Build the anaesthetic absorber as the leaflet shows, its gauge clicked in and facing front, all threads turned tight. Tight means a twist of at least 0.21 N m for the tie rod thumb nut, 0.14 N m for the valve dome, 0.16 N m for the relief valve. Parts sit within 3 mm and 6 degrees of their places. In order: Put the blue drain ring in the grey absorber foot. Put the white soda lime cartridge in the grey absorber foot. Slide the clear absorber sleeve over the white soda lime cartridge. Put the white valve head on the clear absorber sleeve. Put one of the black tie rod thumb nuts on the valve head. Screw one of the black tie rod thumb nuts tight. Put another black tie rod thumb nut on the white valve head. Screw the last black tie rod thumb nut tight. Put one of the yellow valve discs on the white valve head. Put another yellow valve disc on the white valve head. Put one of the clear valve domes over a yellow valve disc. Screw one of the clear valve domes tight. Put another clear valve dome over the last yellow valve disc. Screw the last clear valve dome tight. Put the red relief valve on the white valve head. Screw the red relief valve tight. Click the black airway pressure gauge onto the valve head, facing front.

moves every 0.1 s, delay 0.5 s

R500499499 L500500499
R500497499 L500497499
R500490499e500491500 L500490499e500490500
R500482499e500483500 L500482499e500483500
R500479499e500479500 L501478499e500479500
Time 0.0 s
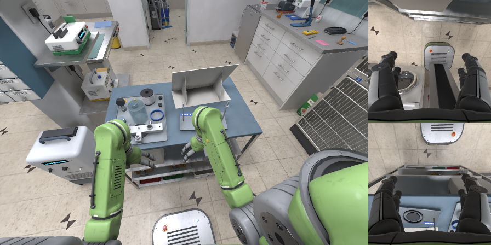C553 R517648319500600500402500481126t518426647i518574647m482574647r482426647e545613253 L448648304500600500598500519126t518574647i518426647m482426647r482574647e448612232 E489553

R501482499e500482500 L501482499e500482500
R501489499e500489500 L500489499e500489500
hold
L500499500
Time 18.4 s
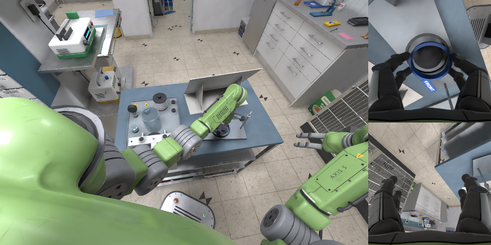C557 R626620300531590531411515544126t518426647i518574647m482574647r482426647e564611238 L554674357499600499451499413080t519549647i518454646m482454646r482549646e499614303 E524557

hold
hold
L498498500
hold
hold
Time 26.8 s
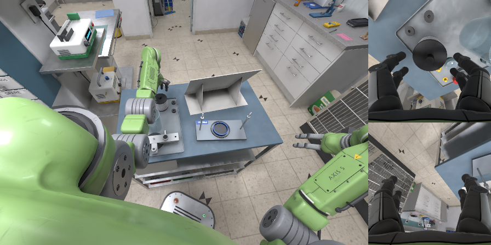C557 R626621301531590531411515544126t518426647i518574647m482574647r482426647e565612238 L460660405500600500452500412096t519556647i518444646m482444646r482556647e459603328 E524557

L500505499
L500503499
L500501499
hold
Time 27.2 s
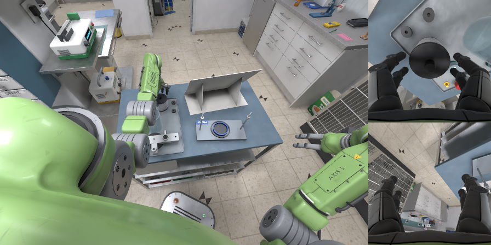C557 R626621300531590531411515544126t518426647i518574647m482574647r482426647e565612238 L460667405500600500452500413096t519556647i518444646m482444646r482556647e459606328 E524557

hold
Lt500498500i500504500m500503500r500497500
Lt500492500i500509500m500509500r500491500
Lt500489500i500513500m500513500r500488500
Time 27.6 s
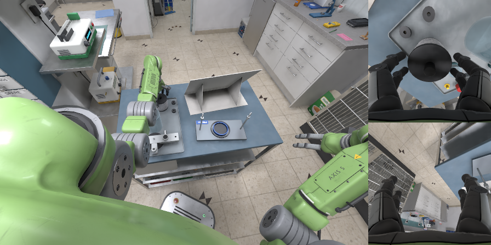C557 R626621301531590531411515544126t518426647i518574647m482574647r482426647e565612238 L460669405500600500452500412096t519556647i518444646m482444646r482556647e459606328 E524557

Lt500490500i500506500m500511500r500489500
Lt500494500i500506500m500505500r500495500
Lt500501500i500510500m500509500r500491500
Lt500489500i500527497m500527497r500474497
Lt500476497i500542491m500542491r500459491
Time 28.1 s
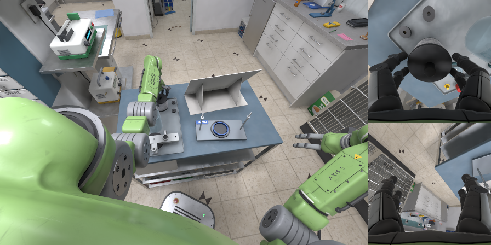C557 R626621301531590531411515544126t518426647i518574647m482574647r482426647e565612238 L460670405500600500452500412086t519551647i518449646m482449646r482551647e459607328 E524557

Lt500472496i500543489m500543489r500454488
hold
hold
hold
hold
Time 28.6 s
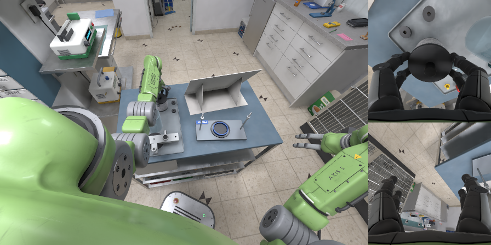C557 R626621300531590531411515544126t518426647i518574647m482574647r482426647e565612238 L460670405500600500452500413076t519547647i518456647m482456647r482547646e459607328 E524557

hold
hold
L501499498
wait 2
L501499499
hold
L501497499
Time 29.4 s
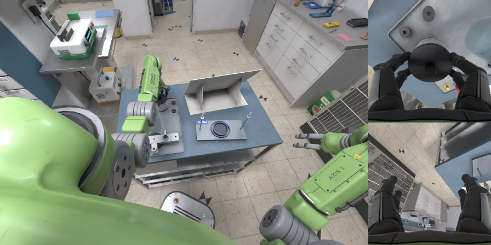C557 R626621301531590531411515544126t518426647i518574647m482574647r482426647e565612238 L460670405500600500452500412075t519547647i518456647m482456647r482546646e459607328 E524557

L501486498
L502471496
L508457490
L516451480
L525454470
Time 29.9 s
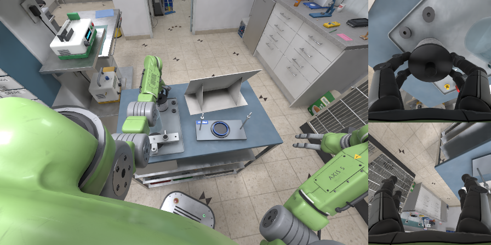C557 R626621301531590531411515544126t518426647i518574647m482574647r482426647e565612238 L460670405500600500452500413075t519547647i518456647m482456647r482546646e460607328 E524557

L532461462
L537470457
L540475456
L543477458
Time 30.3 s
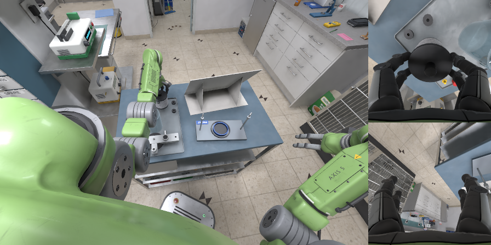C558 R626621300531590531411515544126t518426647i518574647m482574647r482426647e565612237 L463658402500600500452500413075t519547647i518456647m482456647r482546646e460605325 E524557

L545478462
L549477469
L553477477
L556475489
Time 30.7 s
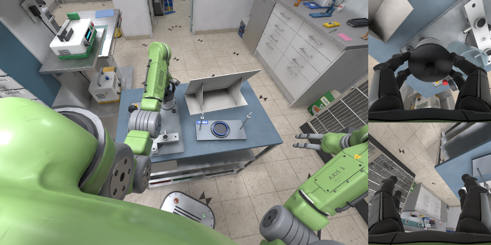C557 R626621300531590531411515544126t518426647i518574647m482574647r482426647e564612238 L476644387500600501452501413075t519547647i518456647m482456647r482546646e465604315 E524557

L557477500
L557482506
L557489506
L554500500
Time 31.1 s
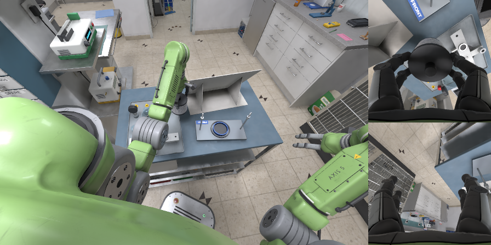C557 R626621301531590531411515544126t518426647i518574647m482574647r482426647e565612238 L495635373500600501451500413075t519547647i518456647m482456647r482546646e472602305 E524557

L551512492
L545526483
L539535477
L533540474
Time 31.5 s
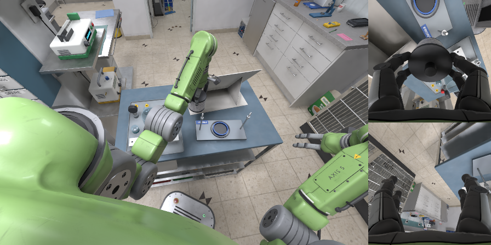C557 R626621301531590531411515544126t518426647i518574647m482574647r482426647e564612238 L519628373499600499452499412075t519547647i518456647m482456647r482546646e483593309 E524557

L529540474
L523536478
L518530482
L512522488
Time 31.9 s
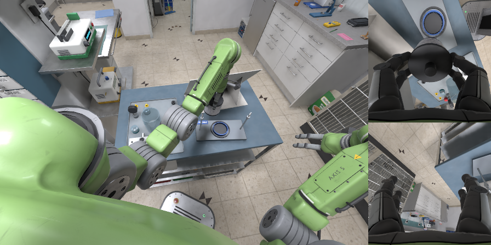C557 R626621300531590531411515544126t518426647i518574647m482574647r482426647e564612237 L540636369499600499452499413075t519547647i518456647m482456647r482546646e495597312 E524557

L507516491
L502507495
L500501498
hold
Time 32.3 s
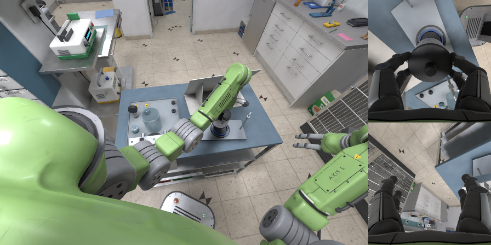C557 R626621300531590531411515544126t518426647i518574647m482574647r482426647e564612238 L552652360499600500452499413075t519547647i518456647m482456647r482546646e500610307 E524557

hold
L498498499
hold
hold
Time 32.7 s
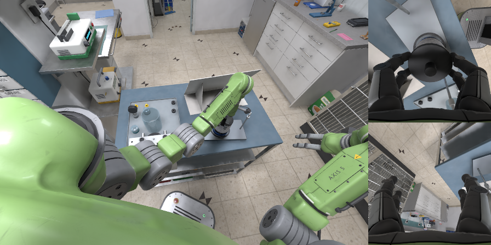C557 R626621300531590531411515544126t518426647i518574647m482574647r482426647e564612238 L555658357500600500452500412075t519547647i518456647m482456647r482546646e501614305 E524557

hold
Lt499473496i501542489m501541489r501454488
Li501542489m501541489r501454488
Li501542489m501541489r501454488
Li501542489m501541489r501454488
L498500500i501542489m501541489r501454488
L498501500i501542489m501541489r501454488
L498502500i501542489m501541489r501454488
L498501500501500499500i501542489m501541489r501454488
L498501499i501542489m501541489r501454488
L498501499i501542489m501541489r501454489
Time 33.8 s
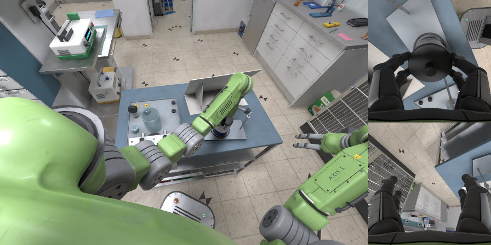C557 R626621300531590531411515544126t518426647i518574647m482574647r482426647e564612238 L555659357500600500452500413075t519547647i518456647m482456647r482546646e501615305 E524557

L498502499i501542489m501541489r501454489
L499501499i501542489m501541489r501454488
L499501499i501542489m501541489r501454488
L499500499i502542489m502541489r501454488
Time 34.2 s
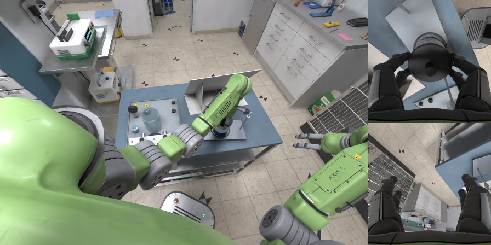C557 R626621300531590531411515544126t518426647i518574647m482574647r482426647e564612238 L555660358501600500451501413075t519547647i518456647m482456647r482546646e501615304 E524557

L498500499i502542489m502541489r502454489
Li502542489m502541489r502454489
Li502542489m502541489r502454488
Li502542489m502541489r502454488
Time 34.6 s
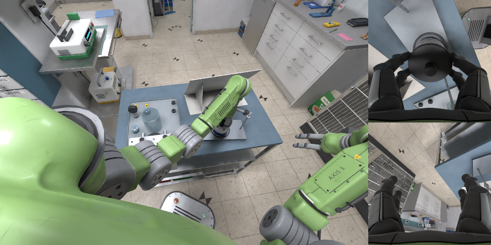C557 R626621300531590531411515544126t518426647i518574647m482574647r482426647e564612238 L555662358501600500451501413075t519547647i518456647m482456647r482546646e500616304 E524557

Li502542489m502541489r502454489
Li502542489m502541489r502454489
Li502542489m502541489r502454489
Li502542489m502541489r502454488
L499498499i502542489m502541489r502454488
Li502542489m502541489r502454489
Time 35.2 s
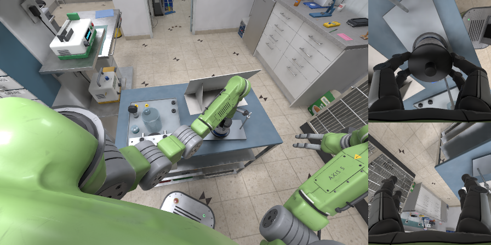C557 R626621300531590531411515544126t518426647i518574647m482574647r482426647e564612238 L554663358501600500452501413075t519547647i518456647m482456647r482546646e500617304 E524557

L499500499t499485499i501524497m501524497r501473497
Lt500499500i500502500m500502500r500497500
Lt500501500i500499500m500499500r500501500
Lt500502500i500499500m500499500r500501500
Lt500502500i500499500m500499500r500502500
Lt500502500i500499500m500499500r500502500
Lt500507500i500491500m500491500r500508500
Li500489500m500490500r500508500
Li500492500m500492500r500505500
Li500497500m500497500
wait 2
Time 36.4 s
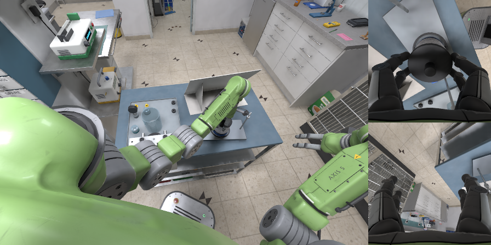C557 R626621301531590531411515544126t518426647i518574647m482574647r482426647e564612238 L555663358501600500452501413082t519550647i518453647m482453647r482550647e500617304 E524557

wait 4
L497499500
hold
hold
hold
L495486499
L489473500t499502500i500498500m500498500r500503500
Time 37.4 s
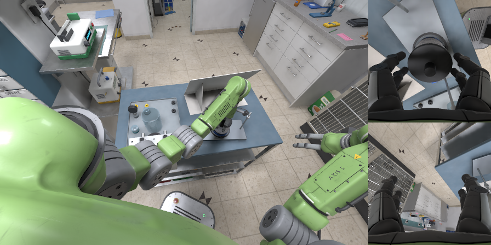C557 R626621301531590531411515544126t518426647i518574647m482574647r482426647e564612238 L555663358501600501452501413097t519556647i518443647m482444647r482556647e500617304 E524557

L475466501t499507500i500494500m500493500r500507500
L460467502
L447472503t500504500
L439479504
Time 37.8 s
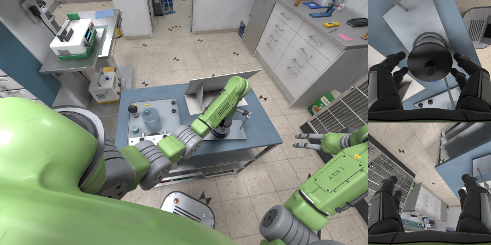C557 R626621301531590531411515544126t518426647i518574647m482574647r482426647e564612238 L554663358501600501451501413097t519556647i518443647m482444647r482556647e500617304 E524557

L435487504499500501500
L434492504
L433497504
L433499505
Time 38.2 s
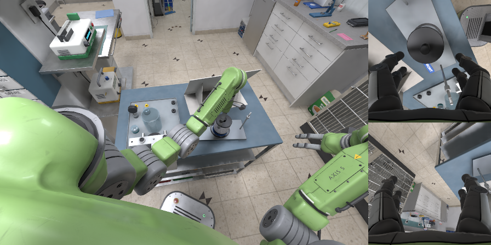C557 R626621301530590531411515544126t518426647i518574647m482574647r482426647e564612238 L545651358501600501451501413107t518562647i518439647m482439647r482561647e495614304 E524557

L434501505
L434502504
L434503504
L434503504
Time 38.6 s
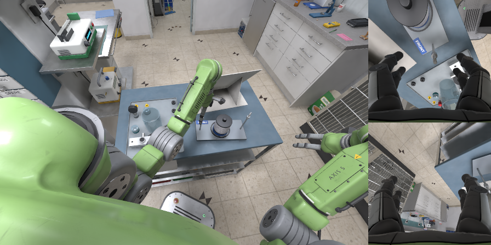C557 R626621301531590531411515544126t518426647i518574647m482574647r482426647e565612238 L520644360502600501451502413109t518563647i518438647m482437647r482563647e481611299 E524557

L435505504
L438506503
L446507503
L456508502
